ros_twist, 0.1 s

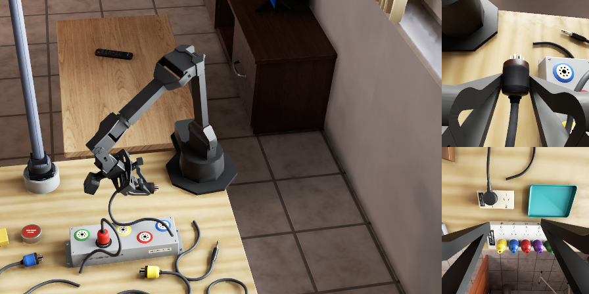R 396 -470 981, 0 0 -100, 1 100 0, 66. L 203 266 882, 6 60 -79, 100 -8 2, 30. Camera 1593 -9 2239, -72 25 -65, 29 96 5

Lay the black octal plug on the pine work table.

right_twist: {linear: {x: 0.000, y: 0.000, z: 0.000}, angular: {x: 0.00, y: 0.00, z: 0.00}}
right_gripper: {position: 0.066}
left_twist: {linear: {x: -0.107, y: 0.028, z: -0.150}, angular: {x: 0.43, y: -0.01, z: 0.39}}
left_gripper: {position: 0.020}
